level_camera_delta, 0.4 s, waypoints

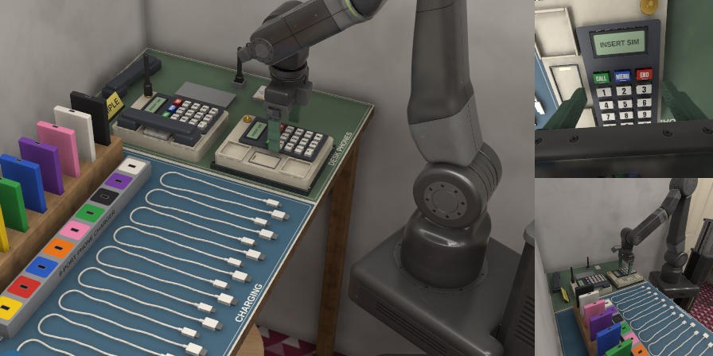R 65 956 1338, 0 100 0, 38 0 92, 96. Base. Camera 1013, 2 63 78, 100 -3 0

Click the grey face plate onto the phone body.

R500509500500500500481 B500500500
